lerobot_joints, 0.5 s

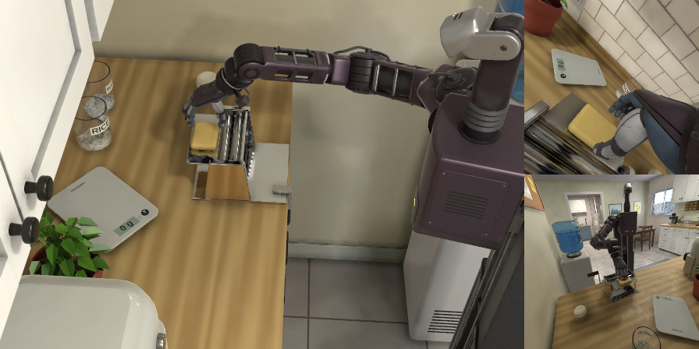R joints 53 41 -44 82 50 -66 15, 617 -225 158, 1 0 -100, 98 21 1, 55, tips 12 6 105, 17 74 106, 3 73 105, -10 74 102, -23 74 92. Torso joints 828. Camera 172 954 1335, 17 -66 -73, -96 -27 2
{"j1.pos": 52.8, "j2.pos": 40.8, "j3.pos": -44.3, "j4.pos": 81.8, "j5.pos": 50.2, "j6.pos": -66.5, "j7.pos": 14.8, "grip.pos": 69, "thumb_x.pos": 12.5, "thumb_y.pos": 5.6, "thumb_z.pos": 104.5, "index_x.pos": 17.4, "index_y.pos": 73.5, "index_z.pos": 105.6, "middle_x.pos": 3.0, "middle_y.pos": 73.5, "middle_z.pos": 105.3, "ring_x.pos": -10.5, "ring_y.pos": 73.6, "ring_z.pos": 102.3, "little_x.pos": -23.4, "little_y.pos": 74.4, "little_z.pos": 91.5, "t1.pos": 827.7}

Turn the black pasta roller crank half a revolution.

{"j1.pos": 55.3, "j2.pos": 53.7, "j3.pos": -38.0, "j4.pos": 86.8, "j5.pos": 61.8, "j6.pos": -67.4, "j7.pos": 7.8, "grip.pos": 46, "thumb_x.pos": 12.5, "thumb_y.pos": 14.3, "thumb_z.pos": 104.5, "index_x.pos": 17.4, "index_y.pos": 64.8, "index_z.pos": 105.7, "middle_x.pos": 3.1, "middle_y.pos": 63.0, "middle_z.pos": 105.3, "ring_x.pos": -10.5, "ring_y.pos": 63.5, "ring_z.pos": 102.3, "little_x.pos": -23.4, "little_y.pos": 65.7, "little_z.pos": 91.8, "t1.pos": 829.0}
